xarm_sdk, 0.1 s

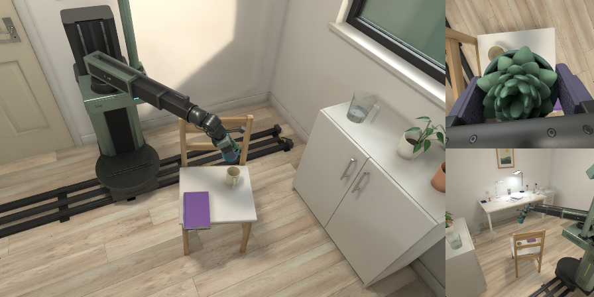R 650 438 875, 12 48 -87, 97 -24 0, 82. Base. Camera 1473 -25 1870, -61 31 -73, 40 91 6
arm.set_servo_cartesian([650.0, 437.9, 874.9, -180.0, -29.7, 75.8])
arm.set_gripper_position(743)
base.move(0.0, 0.0, 0.0)

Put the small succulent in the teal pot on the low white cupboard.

arm.set_servo_cartesian([650.3, 438.3, 885.0, -180.0, -29.6, 75.8])
arm.set_gripper_position(653)
